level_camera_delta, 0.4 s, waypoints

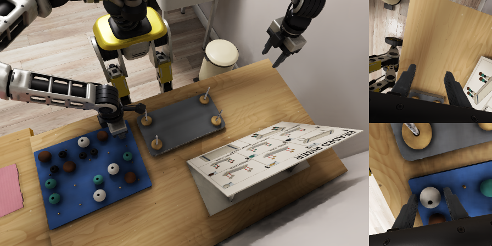R -150 720 282, 0 100 0, 41 0 -91, 48. L 362 565 508, 0 100 0, 46 0 -89, 53. Base. Camera 740, 10 91 40, 99 -11 0

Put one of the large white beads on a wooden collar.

R500501500500500500482 L500500500 B500500500
